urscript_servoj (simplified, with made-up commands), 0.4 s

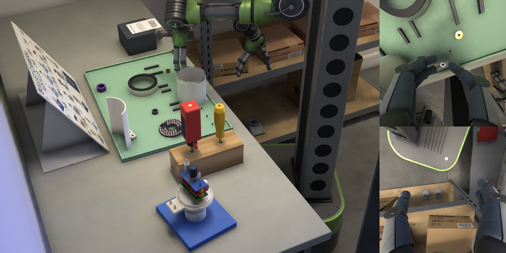R joints 20 -11 38 -22 -58 -30, 115 -246 655, 6 15 -99, 91 40 12, 126, tips 0 -75 146, 12 74 147, -12 74 147. L joints -10 -9 95 37 -84 89, 388 108 915, 2 5 -100, -12 -99 -6, 21, tips 0 20 145, 12 -19 147, -12 -19 147. Torso joints 839. Base. Camera 298 1639 1902, 4 -77 -63, -100 -1 -4
right: servoj([0.3487, -0.1839, 0.6593, -0.3810, -1.0134, -0.5217])
right: rq_move(0)
right: set_thumb([0.000, -0.075, 0.146])
right: set_index([0.012, 0.074, 0.147])
right: set_middle([-0.012, 0.074, 0.147])
left: servoj([-0.1741, -0.1579, 1.6554, 0.6436, -1.4717, 1.5616])
left: rq_move(212)
left: set_thumb([0.000, 0.020, 0.145])
left: set_index([0.012, -0.019, 0.147])
left: set_middle([-0.012, -0.019, 0.147])
set_torso([0.839])
set_base([0.000, 0.000, 0.0000])

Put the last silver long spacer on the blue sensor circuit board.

left: servoj([-0.1736, -0.1431, 1.5732, 0.6487, -1.4175, 1.5210])
left: rq_move(211)
left: set_thumb([0.000, 0.020, 0.146])
set_base([0.000, 0.000, -0.0002])
